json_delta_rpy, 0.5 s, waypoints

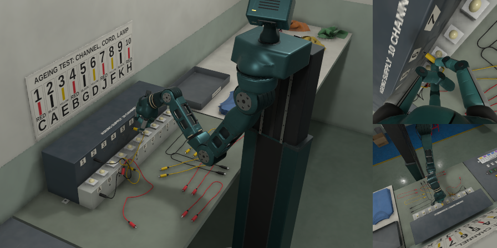R 102 -518 936, 10 -34 -94, -25 90 -35, 14, tips 0 30 105, 8 4 150, -6 4 150. Base. Camera 1235 698 2009, -64 -55 -53, -66 75 3

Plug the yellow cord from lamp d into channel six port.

{"arm": {"position": {"x": 1.6, "y": -8.7, "z": -0.3}, "rotation": {"roll": 0.0, "pitch": 0.2, "yaw": 0.0}, "grip": 0.00, "thumb": {"thumb_x": 0.0, "thumb_y": -0.1, "thumb_z": 0.1}, "index": {"index_x": -6.3, "index_y": -3.2, "index_z": -3.5}, "middle": {"middle_x": 7.0, "middle_y": -4.4, "middle_z": -4.4}}, "base": {"forward": -0.1, "left": 0.0, "turn_left": 0.0}}
